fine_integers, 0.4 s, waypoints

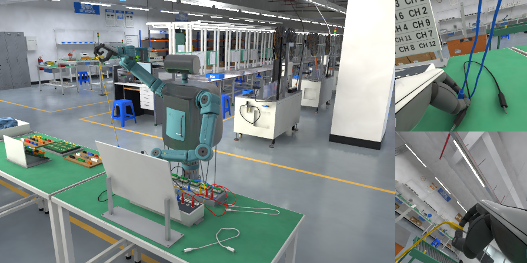R 554 -144 725, 82 0 -58, 58 0 82, 1, tips 19 35 106, 19 56 108, 7 45 63. L 485 74 18, 28 -42 -86, -83 -56 0, 0, tips 19 -38 123, 17 -53 124, 7 -44 67. Base. Camera 1275 1563 832, -62 -73 -28, -76 65 1
55406,-14359,72542,16430,16461,8518,59,1888,3450,10638,1887,5554,10849,652,4464,6281,48518,7398,1845,24867,-13279,6741,0,1886,-3826,12310,1655,-5341,12415,674,-4442,6652,0,0,0

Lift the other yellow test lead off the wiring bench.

55454,-14384,73621,16439,16448,8541,0,1796,5056,9732,2286,3755,9250,650,4415,6347,48396,7452,1466,24902,-13285,6665,0,1576,-3979,12262,1746,-5077,12331,632,-4444,6626,0,-2,0
